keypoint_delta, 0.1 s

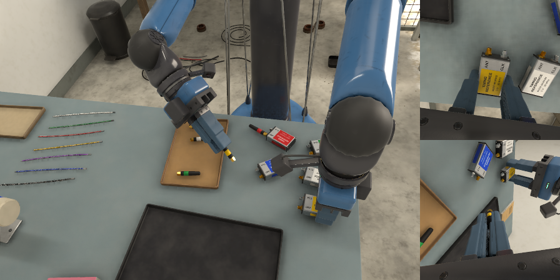R -36 444 354, 55 57 -61, 63 -76 -15, 7. L 146 521 248, 0 100 1, 32 -1 95, 34. Camera 542, -10 77 63, 99 12 0

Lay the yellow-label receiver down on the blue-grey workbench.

R496509514500493494479501484 L500506500489501467511500531
